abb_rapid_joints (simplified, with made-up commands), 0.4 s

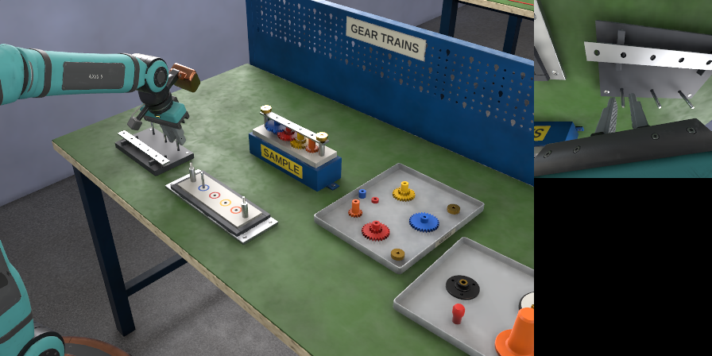R joints 5 -5 118 0 48 0, 648 -52 53, 32 -3 -95, 9 100 0, 22. Camera -459 -861 834, 74 37 -56, 42 -91 -5
MoveAbsJ [5.0,-5.1,117.8,-0.3,48.4,0.1], v10, fine, tool0;
g_MoveTo 21.6;

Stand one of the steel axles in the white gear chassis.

g_MoveTo 0.0;
